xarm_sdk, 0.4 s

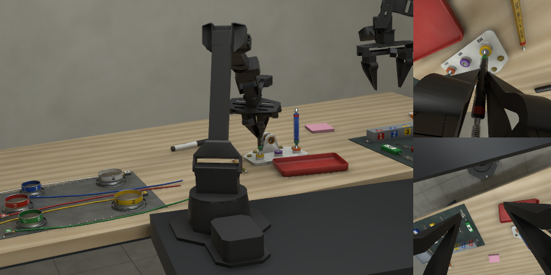R 286 -41 255, -3 -1 -100, -3 100 -1, 66. L 528 223 89, 33 -28 -90, 66 75 1, 11. Camera -1266 807 638, 93 -22 -28, -25 -97 -4
right.set_servo_cartesian([285.7, -40.5, 255.1, -179.5, -1.7, -178.2])
right.set_gripper_position(850)
left.set_servo_cartesian([528.2, 222.6, 89.2, 179.3, 25.3, 138.0])
left.set_gripper_position(144)

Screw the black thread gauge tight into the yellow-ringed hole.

right.set_servo_cartesian([285.9, -40.6, 255.0, -179.4, -1.8, -178.2])
left.set_servo_cartesian([528.7, 222.6, 89.2, 180.1, 25.3, 103.0])
left.set_gripper_position(81)
